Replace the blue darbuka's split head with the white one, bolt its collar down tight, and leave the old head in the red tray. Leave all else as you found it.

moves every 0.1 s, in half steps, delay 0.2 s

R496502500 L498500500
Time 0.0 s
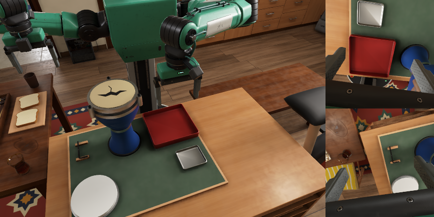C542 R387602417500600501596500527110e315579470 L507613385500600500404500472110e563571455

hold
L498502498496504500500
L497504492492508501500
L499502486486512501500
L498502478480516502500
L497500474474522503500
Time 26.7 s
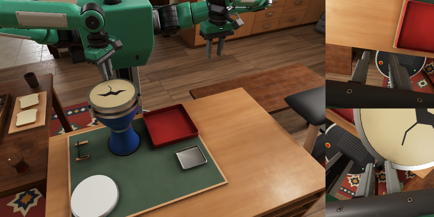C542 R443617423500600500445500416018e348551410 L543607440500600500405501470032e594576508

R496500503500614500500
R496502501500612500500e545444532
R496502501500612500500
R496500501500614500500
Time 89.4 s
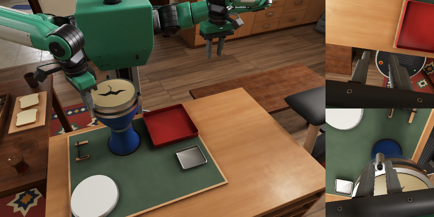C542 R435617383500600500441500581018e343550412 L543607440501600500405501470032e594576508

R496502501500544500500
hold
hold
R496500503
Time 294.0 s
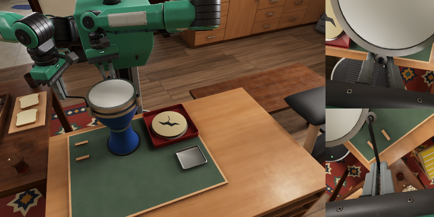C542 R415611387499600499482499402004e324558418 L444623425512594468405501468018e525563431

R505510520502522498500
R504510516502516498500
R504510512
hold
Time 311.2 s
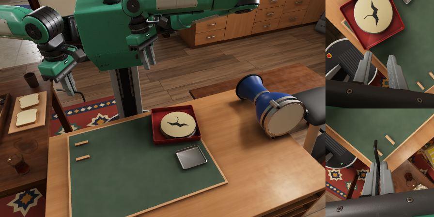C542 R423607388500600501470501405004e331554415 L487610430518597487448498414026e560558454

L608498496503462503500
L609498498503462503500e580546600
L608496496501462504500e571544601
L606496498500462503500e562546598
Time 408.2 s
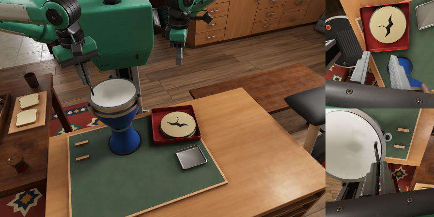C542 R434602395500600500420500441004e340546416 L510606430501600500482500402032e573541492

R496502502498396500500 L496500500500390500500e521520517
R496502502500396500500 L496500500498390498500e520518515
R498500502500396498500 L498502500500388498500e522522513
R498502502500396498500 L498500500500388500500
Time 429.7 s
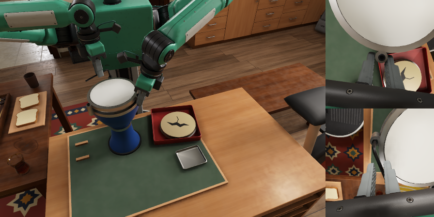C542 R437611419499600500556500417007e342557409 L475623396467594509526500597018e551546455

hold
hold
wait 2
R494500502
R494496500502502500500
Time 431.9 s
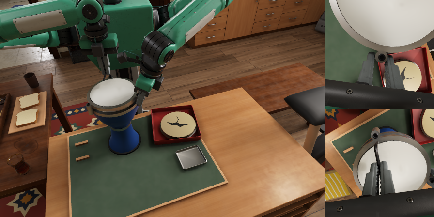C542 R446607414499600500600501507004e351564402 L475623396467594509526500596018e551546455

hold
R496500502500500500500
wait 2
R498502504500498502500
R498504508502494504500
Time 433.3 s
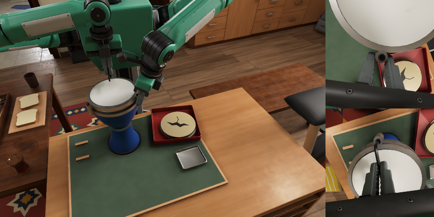C542 R447609416493600503597506524004e356566400 L475623396467594509526500596018e551546455

R496508502500504500500
R496508502500506500500
R494510500500506500500
R494510500498506500500
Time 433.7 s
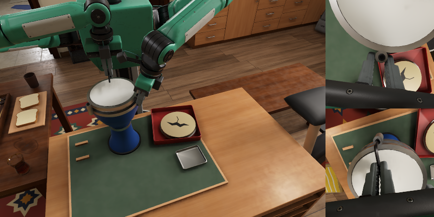C542 R447610416493600503597506522004e356566400 L475623396467594509526500596018e551546455

R494510502
R494508504500504500500
R490508502500512500500
R486506502500518500500
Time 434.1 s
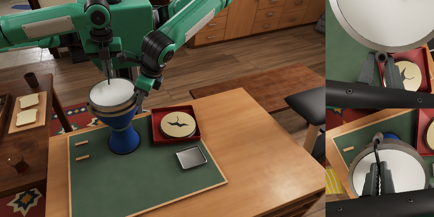C542 R446610416493600503598506518004e355566400 L475623396467594509526500596018e551546455

R486504502500520500500
R488504502500520500500
hold
hold
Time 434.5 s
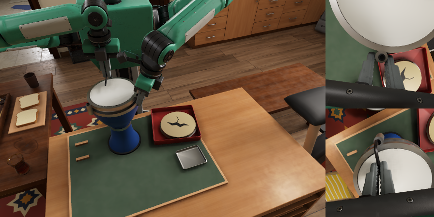C542 R445611416494600504600506506004e353566400 L475623396467594509526500597018e551546455

hold
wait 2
R494504502
hold
hold
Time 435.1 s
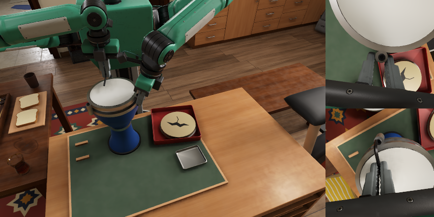C542 R444611416494600504600506503004e353566400 L475623396467594509526500597018e551546455

R496504502
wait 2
R496502502
R496498502e532484499
R498496502498498498500
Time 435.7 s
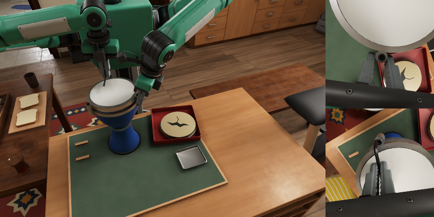C542 R444611416494600504600506503004e352566400 L475623396467594509526500597018e551546455

R500494502498494498500
R502496502498490496500
R502500500498486496500
R502500500498484496500
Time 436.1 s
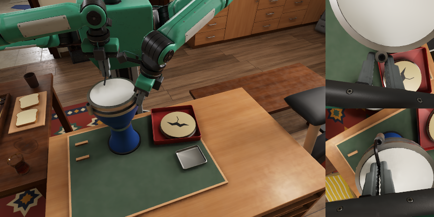C542 R444610416494600503600506504004e352565401 L475623396467594509526500597018e551546455

R504500502498484496500
R504500502498486494500
R502500502498486494500
R500500500498488496500
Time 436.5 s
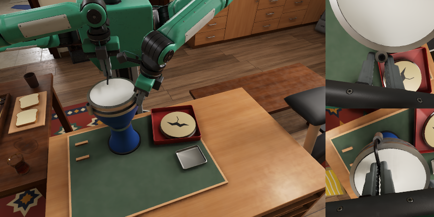C542 R446610416497600501599503517004e353566400 L475623396467594509526500597018e551546455

R500500502498492498500
hold
R498502502
hold
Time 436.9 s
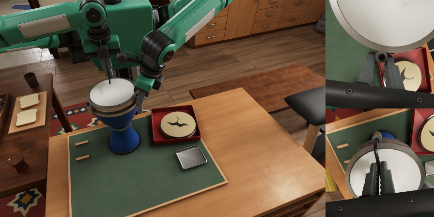C542 R447610416499600500597501524004e353567400 L475623396467594509526500597018e551546455

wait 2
R496502500
R496504500
R496506500
R496506502500504500500
R494506502500506500500
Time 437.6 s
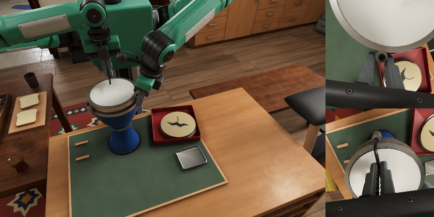C542 R447610416499600500597501524004e353567400 L475623396467594509526500597018e551546455

R494506502500506498500
R494506502500506498500
R494506502500504500500
R494506502500504500500
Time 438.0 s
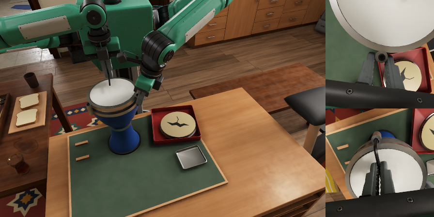C542 R447611416500600500598500520004e352568400 L475623396467594509526500597018e551546455

R490504502500512500500
R486502502500520500500
R484502501500524502500
R484504501500524502500e522482501
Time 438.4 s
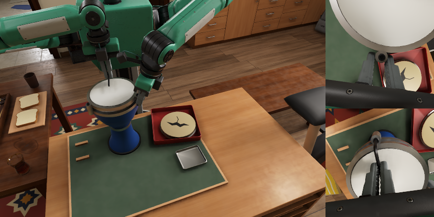C542 R446612416500600500599500515004e351568400 L475623396467594509526500597018e551546455

R488504500500518502500
hold
hold
R498506500500488502500
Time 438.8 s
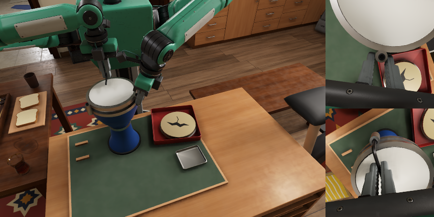C542 R445611416501600499600499503005e349566401 L475622396466594509526500597018e551546455

R504506500500474502512
R504504500500480502500
hold
hold
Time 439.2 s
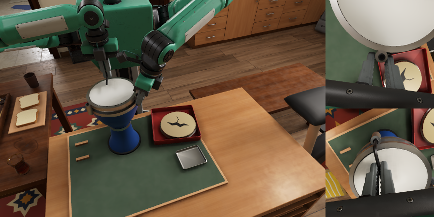C542 R446612416500600500599500513007e351567400 L475623396467594509526500597018e551546455

hold
R496502498
R498502492
R501500480
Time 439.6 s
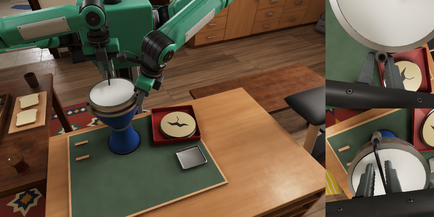C542 R446612416500600500599500516017e351568400 L475623396467594509526500597018e551546455

R503500470
R503500462
R503500464e534496493
R501500478e532492495
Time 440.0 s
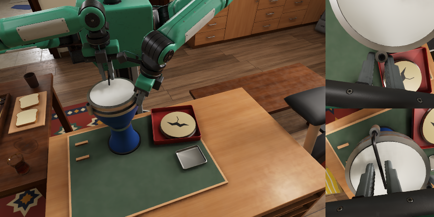C542 R447612411500600500599500515017e352568400 L475623396467594509526500597018e551546455

hold
hold
R496500502500500500483
hold
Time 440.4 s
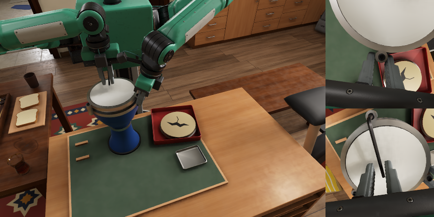C542 R448612406500600500599500515017e352569399 L475623396467594509526500597018e551546455

hold
hold
hold
hold
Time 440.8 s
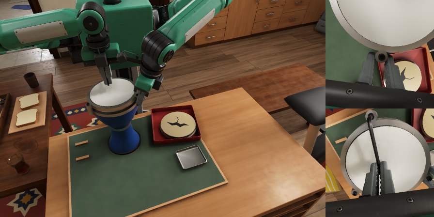C542 R448611406499600500599501516004e352569399 L475623396467594509526500597018e551546455

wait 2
R496502502500502500500
R490502502500510500500
R482502501502518500500
R476502501502524500500
R474504501502528502500
R474506499500528502500
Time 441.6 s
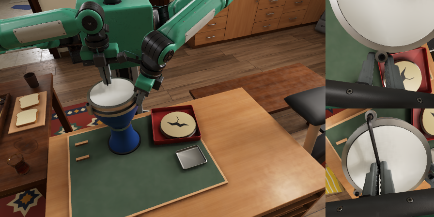C542 R447611406500600499599500510004e351569400 L475623396467594509526500597018e551546455

R476506499500524504500
R478508499502516504500
R482508499502510504500
hold
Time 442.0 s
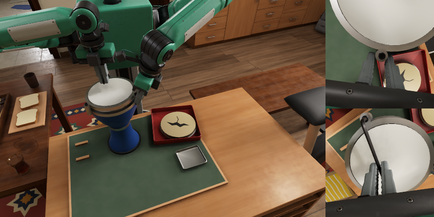C542 R444610406502600499600498495007e347568401 L474622397465593509526500597018e551546455

hold
R496510500500494504500
R508506498500484502500
R510504502500482502500
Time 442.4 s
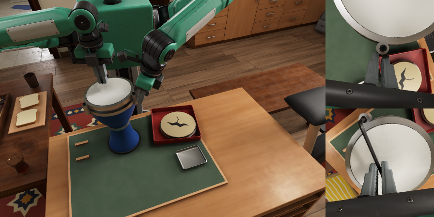C542 R443611406501600500600499493007e347568401 L475622396466594509526500597000e551546455

hold
hold
hold
R496502502500500500500
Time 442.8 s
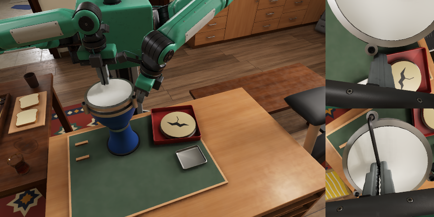C542 R445611406500600500600500502004e349569400 L475622396467594509526499597000e551546455

hold
hold
hold
hold
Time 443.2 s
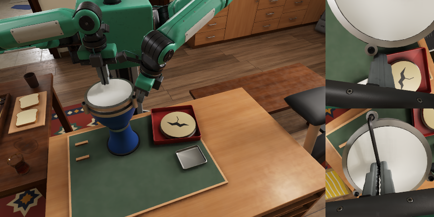C542 R445611406500600499600500503004e350569400 L475622396467594509526500597000e551546455

L500496502
R496502500 L502490500
R496502500502502500500 L510482498
R496502500 L518474497500500500513
R496502500502502500500 L530470495
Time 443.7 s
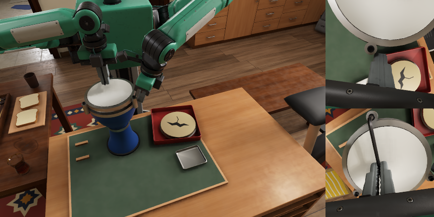C542 R446611406500600499600500503004e350569400 L476621396467594509526500597000e551546456

R498502500502502500513 L542468491500500500527
L552472490
R496502502 L552476490500500500505
R496502504 L540484491
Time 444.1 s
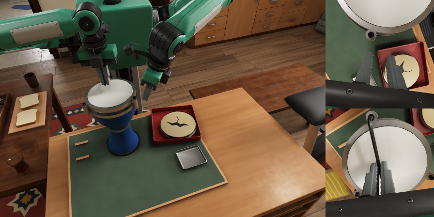C542 R446611405501600500600499501014e350569400 L482615395467594509526500597027e555545459

R496502510 L524490495
R495502522 L510496498500500498500
R497502534
R497502540
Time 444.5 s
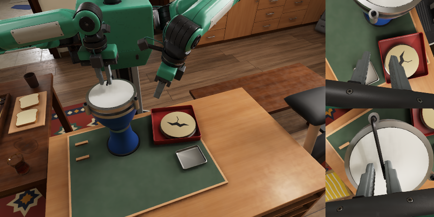C542 R446611406500600500600500501017e350569400 L492611393466594509526500597032e559546462

R497502538
R497502524
hold
R496502502500500500500
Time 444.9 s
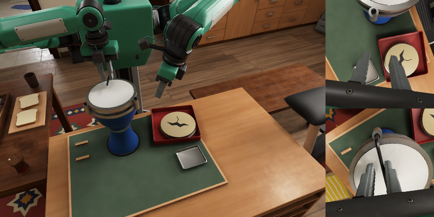C542 R446611413500600500600500501017e351568400 L492611393467594509526499597032e559546462

hold
hold
hold
R498500500 L496500500
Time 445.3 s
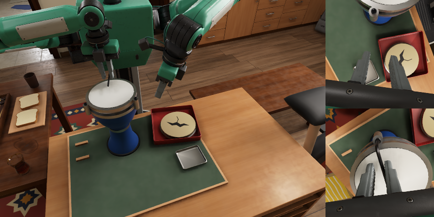C542 R446611414500600500600500501017e351568400 L492611393467594510526499597032e559546462

hold
L496500502
R496500502 L496500502
hold
hold
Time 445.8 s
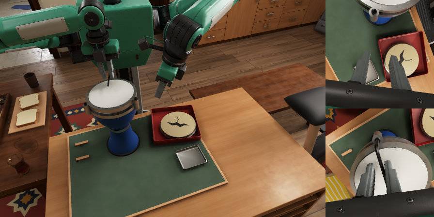C542 R446611414500600500600500501017e351568400 L492611393467594510526499597032e559546462

R502502500508490492497
R508502498517484483497
R506502498515488474500
R502502500507498468500e480526497
R498500502505502464500
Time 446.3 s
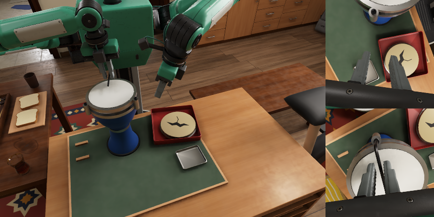C542 R447611414504600504600496506014e349571399 L492611393467594509526499597032e559546462

R498498502503502462500
R498500500503502462500
R500500500503504460500
R498500500505504460500
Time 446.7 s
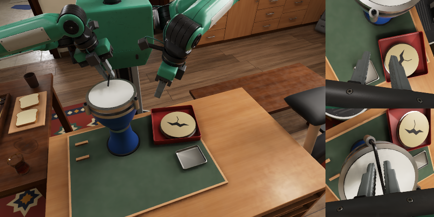C542 R448611414530595511595469507014e337580401 L492611393467594509526499597032e559546462

R496498502505504462500
R498498502503502462500e470534513
R498498502503502462500
R498500502505502462500
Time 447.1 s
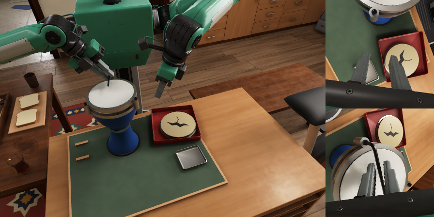C542 R448611414555582512583444503014e325591406 L492611393467594510526499597032e559546462

R496500500505504462486
R496500500503504464500
R496498500503502470500
R496500500503500480500
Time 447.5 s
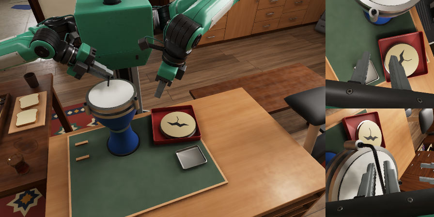C542 R448610414576564513564423500008e314600413 L492611393467594510526499597032e559546462

R496502500500500488500
hold
hold
hold
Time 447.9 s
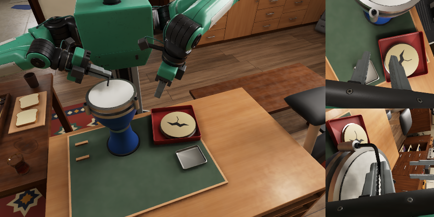C542 R448610414585550512551414498004e309606417 L492611393467594510526499597032e559546462

hold
R496500502
R496496502
R496490502
R496484500
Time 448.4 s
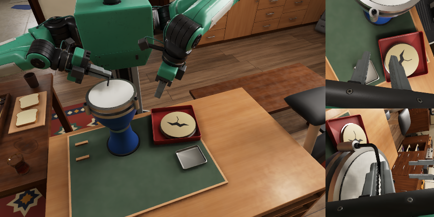C542 R448610414586550512551414498004e309607417 L492611393467594510526499597032e559546462

R496484500
R496488500
R496494502
hold
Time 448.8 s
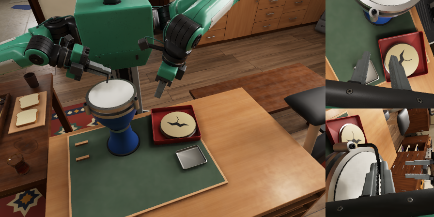C542 R448607414586550512551414498004e309605417 L492611393467594510526499597032e559546462

hold
R496502500
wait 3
R494502500
hold
hold
R496502500
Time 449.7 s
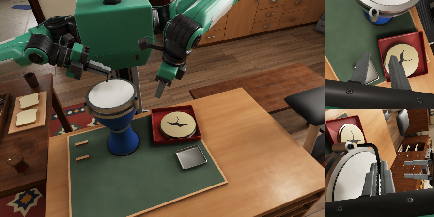C542 R448606414586550512551414498004e309605417 L492611393467594510526499597032e559546462

hold
R494500498508504502500 L500502500498506494500
R486494496520512509500 L506502500494520486500
R474488487528516513500 L508502498493528480500
R459480477530518513500e506468494 L510502496491532478500e504500502
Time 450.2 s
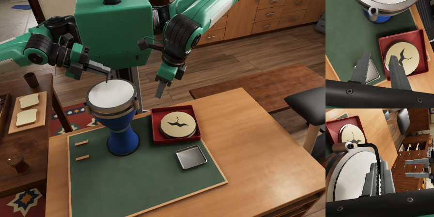C542 R448606414585550512551414496004e309605417 L492611393468594510527499596032e558546462

R443484468530520513500 L512504494489532480500e496490504
R427494460530520515500 L514504492489532480500e496488508
R413506455530520515500 L512502492487530480500e502494508
R408514449530522515500 L512504492485530479500e508498510
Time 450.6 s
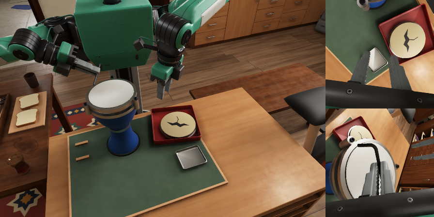C542 R439603408581557512557425468004e305601420 L496612391487599508551500586032e554543460

R408522449530522515500 L510504492485532481500
R409526453528522515500 L510502492485532481500
R423528461524520513500 L506500494486532488500
R449528476516514509500 L500502498492532494500
